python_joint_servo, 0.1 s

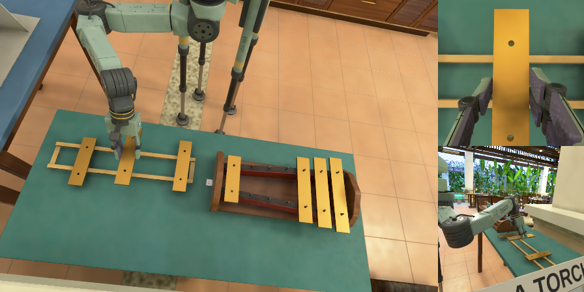R joints 68 86 -76 122 -100 84 34, 718 -27 849, 38 13 -92, 33 -95 0, 44. Torso joints 585. Base. Camera 906 266 1592, -41 -5 -91, -39 91 13
arm.servo_j([1.191, 1.497, -1.331, 2.135, -1.738, 1.468, 0.594])
arm.gripper.move(0.044)
torso.move(0.585)
base.move(0.000, 0.000, 0.000)

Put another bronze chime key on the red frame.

arm.servo_j([1.097, 1.553, -1.285, 2.175, -1.704, 1.505, 0.734])
arm.gripper.move(0.034)
